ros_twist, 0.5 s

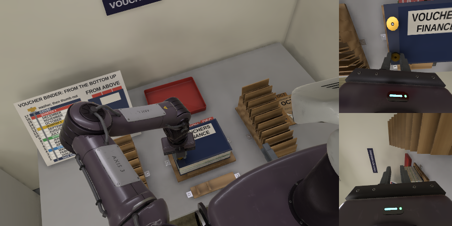R 345 -200 137, 100 0 0, 0 -6 -100, 25. L 446 91 108, 1 0 -100, -16 -99 0, 23. Base. Camera 6 198 1034, 56 -12 -82, -33 -94 -9

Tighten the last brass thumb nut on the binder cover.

right_twist: {linear: {x: 0.000, y: 0.000, z: 0.000}, angular: {x: 0.00, y: 0.00, z: 0.00}}
right_gripper: {position: 0.025}
left_twist: {linear: {x: 0.000, y: 0.000, z: 0.000}, angular: {x: 0.00, y: 0.00, z: -2.11}}
left_gripper: {position: 0.017}
cmd_vel: {linear: {x: 0.000, y: 0.000}, angular: {z: 0.000}}
